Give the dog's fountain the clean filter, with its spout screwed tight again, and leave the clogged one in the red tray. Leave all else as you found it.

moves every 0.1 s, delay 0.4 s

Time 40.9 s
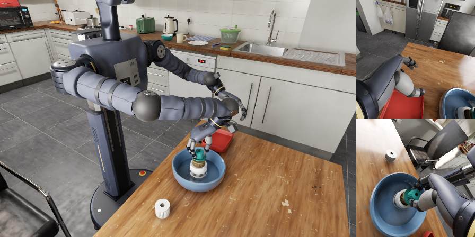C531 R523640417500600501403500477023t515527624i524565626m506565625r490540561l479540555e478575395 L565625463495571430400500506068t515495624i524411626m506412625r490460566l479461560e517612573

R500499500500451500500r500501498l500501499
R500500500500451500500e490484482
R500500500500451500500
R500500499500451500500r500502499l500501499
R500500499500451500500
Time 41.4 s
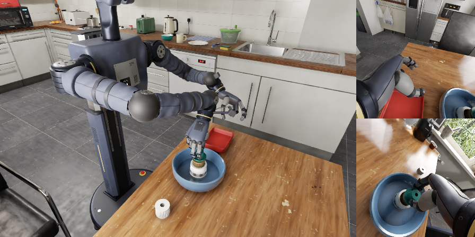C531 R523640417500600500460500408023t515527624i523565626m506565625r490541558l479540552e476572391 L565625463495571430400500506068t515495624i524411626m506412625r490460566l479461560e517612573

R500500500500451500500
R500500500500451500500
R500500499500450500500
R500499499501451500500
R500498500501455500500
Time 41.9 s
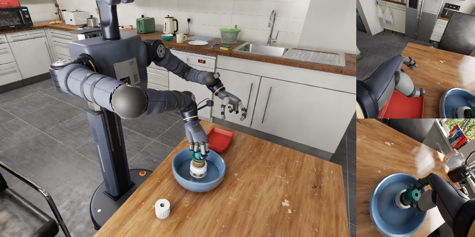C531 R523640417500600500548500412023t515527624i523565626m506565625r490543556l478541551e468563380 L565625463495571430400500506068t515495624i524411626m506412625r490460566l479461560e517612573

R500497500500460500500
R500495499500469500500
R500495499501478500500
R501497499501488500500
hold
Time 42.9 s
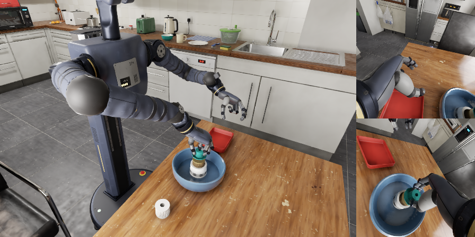C531 R523638417500600500600500509023t515527624i524565626m506565625r490543556l478542551e449551364 L565625463496571430400500506068t515495624i524411626m506412625r490460566l479461560e517612573

R487479479500505500500
R480489466500508500500e467489487
R475498457500510500500
R472503454500511500500e455510480
R472503453500512500500e451516480 L498499498
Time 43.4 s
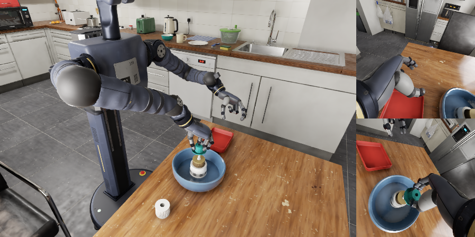C531 R521629414500600500600500506023t515527624i524565626m506565625r490543556l478542551e445545363 L565625463495571429400500506068t515495624i524411626m506412625r490460566l479461560e517612573

R472503452500512500500e451514485 L486501490500502500500
R472503453500511501500e452518489 L473502480500503500500
R472503453500511501500 L463503472501504500500
R472504453500511500500e454516496 L457503468501505500500
R473503452500511500500e456515499 L455503467500505500500
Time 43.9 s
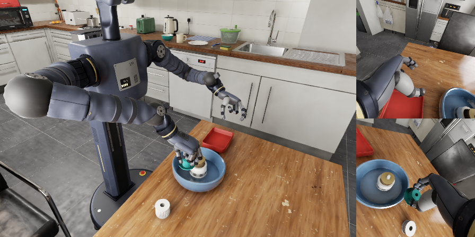C531 R507629391501600500599499486023t515527624i524565626m506565625r490543556l478542551e424546354 L564625462495571430400500506068t515495624i524411626m506412625r490460566l479461560e517612573

R472503453500512500500 L455504466500505500500
R473502453499512500500 L456506465501505500500
R473503453499511501500 L459509465501504500500
R474503454500511501500 L467515465500503500500e488519464
R475503458500510500500 L477521466500502500500
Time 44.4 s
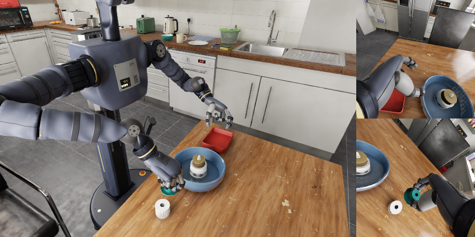C531 R493630366500600501594500466023t515527624i524565626m506565625r490543556l478542551e398555351 L543627447490571431401500514068t515495624i524411626m506412625r490460566l479461560e516624560

R480502466500508500500 L487521472
R485501475500506500500 L494518480
R492500486499504500500 L498510490
hold
hold
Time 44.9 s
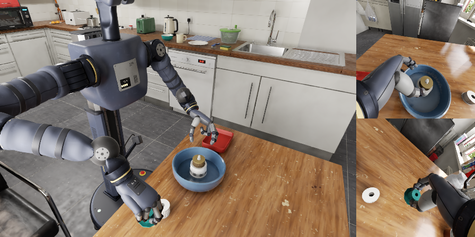C531 R478632342500600500586500448023t515527624i524565626m506565625r490543556l478542551e381560354 L525635428486572432402500520068t515495624i524411626m506412625r490460566l479461560e510636540

hold
hold
hold
hold
R501499501
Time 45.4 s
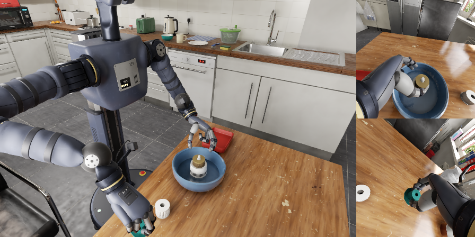C531 R476632337500600500583500444023t515527624i524565626m506565625r490543556l478542551e378561355 L524638424486572432402500520068t515495624i524411626m506412625r490460566l479461560e507638536

hold
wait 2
L498509494t500497501i500498500m500501500
L497517489t500492501i500501500m500503500r500500499l500500499
Ri499489497 L497519488t500498500m500502500r500500499l501500500
L498518490r500499500
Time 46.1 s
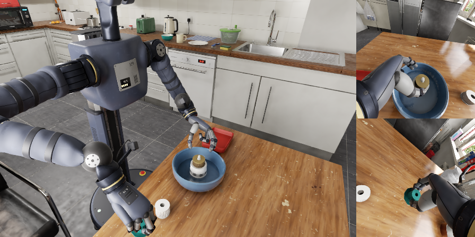C531 R476632337500600500583500444023t515527624i524565626m506565625r490543556l478542551e378561355 L524638424486572432402500520068t515495624i524411626m506412625r490460566l479461560e507638536

L498516492t500500499i500499500m500501500r500499500
L498514494t500502500i500502500m501500500r500500501e498501499
L499508497m501500500e500499500
Re499503500 L501503500t500502500m500499500e500499501
hold
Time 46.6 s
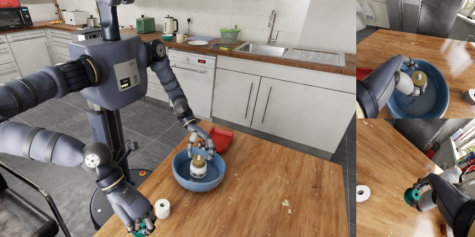C531 R476632337500600500583500444023t515527624i524565626m506565625r490543556l478542551e378561355 L523647419486572432402500520064t515491624i524412626m506414625r490460566l479461559e504640534

Lr500500499
Lt500496500i500502499m500504500
L500499500t500487500i500510499m500512500
Li500511500m500512500
Lt500489500i500512500m500511500
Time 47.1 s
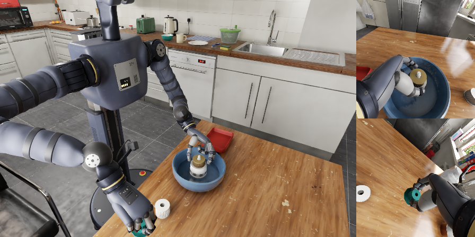C531 R476632337500600500583500444023t515527624i524565626m506565625r490543556l478542551e378561355 L523650418486572432402500520064t515493624i523414626m506413625r490460567l479461560e503640534

Lt500497500i500499500m500503499
Lt501487498i499502499m500507497r500500497l500500498
Lt502477495i499507498m499511496
Lt502476495i499510499m499513496r500500497l500500497
Lt502475494i499513498m499518495r500500497
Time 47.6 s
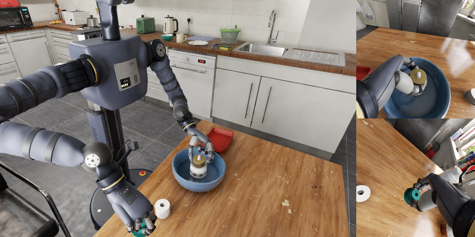C531 R476632337500600500583500444023t515527624i524565626m506565625r490543556l478542551e378561355 L523649418486572432402500520048t515485625i524424626m507421627r490460566l479461560e503640533

R500500500 Lr500500497l501500498
L500497500r500500497l501499498
L500486500r500500497l500499498
L500472500
Rt503521494 L500464501t503474494m500513497r500499498l500500498
L501464502e513495487
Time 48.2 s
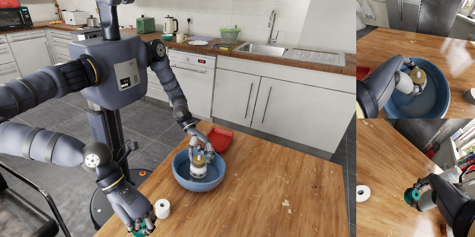C531 R476632337500600500583500444023t515527624i524565626m506565625r490543556l478542551e378561355 L523649418486572432402500520046t514483624i523423625m506420626r490460561l479461556e503640533

L506466511500496500500r499499498l500499498e512495492
L512471522500491500500e507497500
L518485534500486500500e499499514
L523499543500483500500r500498499l500499499e492501527
L525508546500481500500e488501532
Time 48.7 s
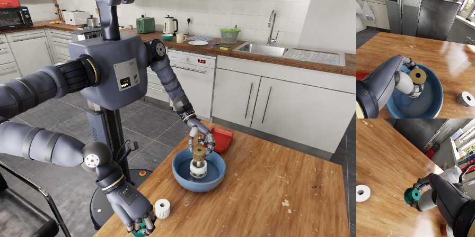C531 R476632337500600500583500444023t515527624i524565626m506565625r490543556l478542551e378561355 L523636418486572432402500520045t515483624i523423625m506423625r491459558l479460553e507639529

L526510546500481500500e488500532
L526510545501481500500e488498531
L526511545501481500500e488496530
L525517544500484499500e487493535
L523524542500489499500e487490541
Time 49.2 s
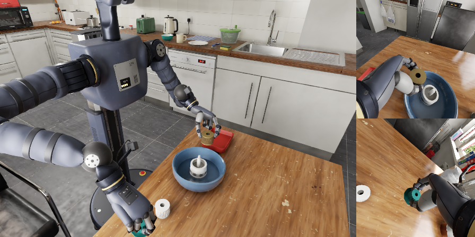C531 R476632337500600500583500444023t515527624i525565626m506565625r490543556l478542551e378562355 L533630437504572430400500494045t515483624i523423625m506423625r490458556l478458551e506638538

L520529537500494500500e488486542
L517531532e489483538
L512527524e492485529
L508520517
L505510509
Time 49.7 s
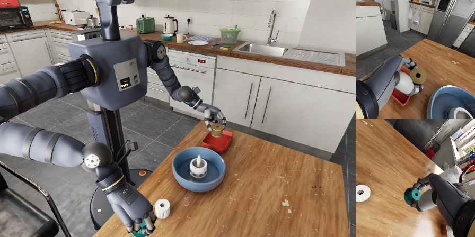C531 R476632337500600500583500444023t515527624i525565626m506565625r490543556l478542551e378562355 L546637458523572434406500467045t515483624i523423625m506423625r490457556l478458551e499635557

L502503503
hold
hold
L499510500
L499520500
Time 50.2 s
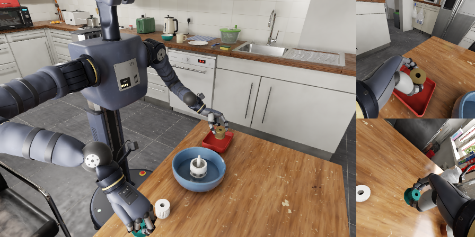C531 R476632337500600500583500444023t515527624i525565626m506565625r490543556l478542551e378562355 L554650472525572435407500464045t515483624i523423625m506423625r490457556l478458551e495629570

L499521500
L500517500
L500513500e498501500
L500511500
L500507501
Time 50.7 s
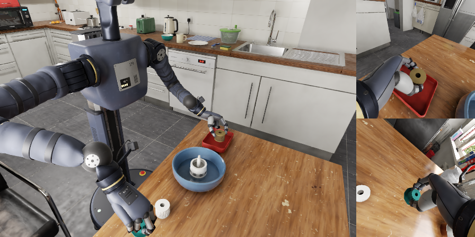C531 R476632337500600500583500444023t515527624i525565626m506565625r490543556l478542551e378562355 L554656472525572435407500464045t515483624i523423625m506423625r490457556l478458551e493630570

hold
hold
L500501500
Lt501480496i499510498m500509498
Lt500493499i500503499m500503499
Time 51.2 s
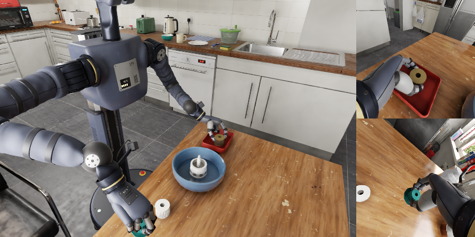C531 R476632337500600500583500444023t515527624i525565626m506565625r490543556l478542551e378562355 L554661472525572435407500464045t515483624i523423625m506423625r490457556l478458551e491630570

Lt500501500i500499500m500499500
Lt500502500i500498500m500498500
Lt500503500i500497500m500497500
Lt500504500i500496500m500496500
Lt500506500i500495500m500495500r500500503l501502502
Lt500504500i500497500m500497500r500501504l500501503
Lr500502507l501502506
Lr500501504l500501503
L500497500r500499503l501502503
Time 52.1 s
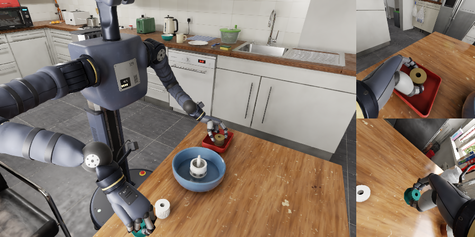C531 R476632337500600500583500444023t515527624i525565626m506565625r490543556l478542551e378562355 L554661472525572435407500464054t515488624i524419625m506418625r490457556l478458551e491631570

L500485500r500500502l500501503
L500470499
L496460493501502500500r500500502e516496496
L491457484501505500500r500501502e521499489
L484465472502508500500e519507478
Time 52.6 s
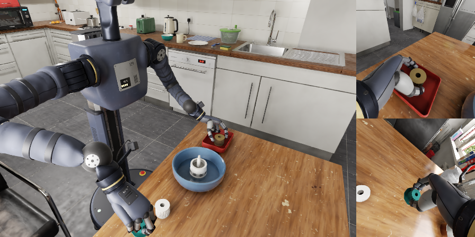C531 R476632337500600500583500444023t515527624i525565626m506565625r490543556l478542551e378562355 L554660472525572435407500464060t515491624i524417625m506416625r490458563l479461557e491631570

L478475463502511500500e516512469
L474482459502513500500e514513465
L473485458502513500500e512512463
L472487458502513500500e511510460
Ri498488496 L472487458502513500500e510509459
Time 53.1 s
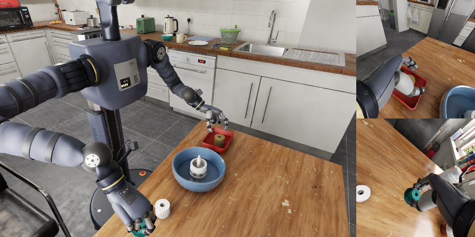C531 R476632337500600500583500444023t515527624i525565626m506565625r490543556l478542551e378561355 L548641463519573435404500472060t515491624i524417625m506416625r490460566l478461559e499631565

L472487458502514500500e510507458
L472487457502514500500e509505456
L472490457502513500500e507503456
L472493457502513500500e505500458
L472497457502514500500e502499460
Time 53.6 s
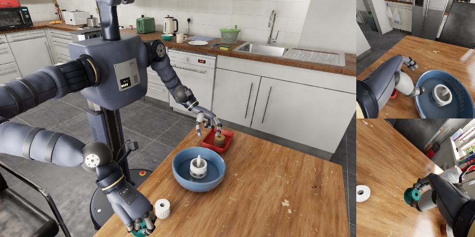C531 R476632337500600500583500444023t515527624i525565626m506565625r490543556l478542551e378561355 L533634441504576435400502496060t515491624i524417625m506416625r490460566l478461559e506637544

L472500457502514500500e500498463
L472505457502514500500e499497465
L472508457502513500500e497496467
L472512457502513500500e496496469
L473513457501513500500e495495470
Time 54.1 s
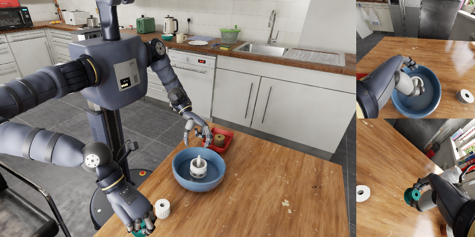C531 R476632337500600500583500444023t515527624i525565625m506565625r490543556l478542551e378561355 L517630417488579439402501521060t515491624i524417625m506416625r490460566l478461559e509638521

L473516458501512500500e493495472
L474519460501510500500e491495473
L477523466501507500500
L481526472500504500500e493496483
L486523479e501494488
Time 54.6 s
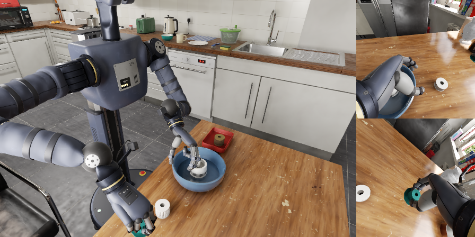C531 R476632337500600500583500444023t515527624i525565625m506565625r490543556l478542551e378562355 L502636394475581447410501544060t515491624i524417625m506416625r490460566l478461559e507636503

L491518486e506493491
L496511494500500501500e505496496
hold
L500500501500500500500
hold
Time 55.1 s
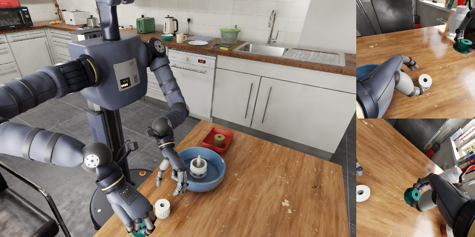C531 R476632337500600500583500444023t515527624i525565625m506565625r490543556l478542551e378561355 L491648379470582451415500552060t515491624i524417625m506416625r490460566l478461559e504633491

L499502499t500502500i500497500m500498500
L498510495e502497497
L495518491m500498500e505494494
L494520490e506492492
L495519492e506492492
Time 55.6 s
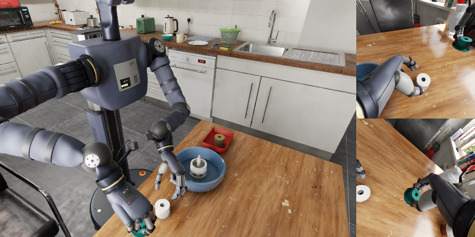C531 R476632337500600500583500444023t515527624i525565625m506565625r490543556l478542551e378562355 L490649378470582451415500552060t515491624i524416625m506416625r490460566l478461559e505632490

L497517494e507492493
L497515496e506492494
L498509498e504495496
hold
hold
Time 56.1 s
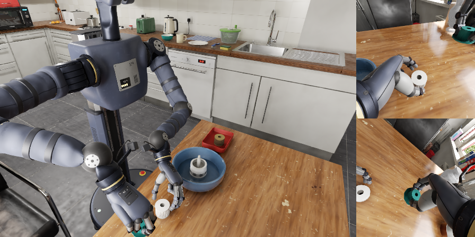C531 R476632337500600500583500444023t515527624i525565625m506565625r490543556l478542551e378561355 L488659373470582451415500552064t515492624i524414625m506414625r490460566l478461559e507629487

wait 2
Lt500496500i500505500m500504500
L501500500t500488500i500513500m500512500
Lt500488500i500513500m500512500e505495498
Lt500489500i500507500m500510500
Lt500497500i500501500m500501500
